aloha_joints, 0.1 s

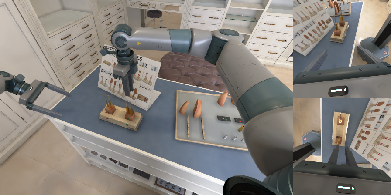R joints 89 28 -86 98 -91 93 20, 619 -106 219, 1 0 -100, 76 -65 1, 26. L joints 76 29 -90 36 139 -90 73, 721 220 134, -24 -75 -62, -95 30 0, 128. Torso joints 814. Base. Head -19 46. Camera 134 -26 680, 65 -23 -72, -33 -95 0
[1.333, 0.511, -1.573, 0.629, 2.427, -1.567, 1.267, 1.00, 1.549, 0.487, -1.508, 1.708, -1.595, 1.620, 0.357, 0.20, 0.814, 0.000, 0.000, 0.000, -0.333, 0.801]

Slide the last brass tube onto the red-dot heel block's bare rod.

[1.333, 0.511, -1.574, 0.629, 2.426, -1.566, 1.267, 1.00, 1.539, 0.627, -1.531, 1.844, -1.595, 1.604, 0.364, 0.20, 0.815, 0.000, 0.000, 0.000, -0.332, 0.801]
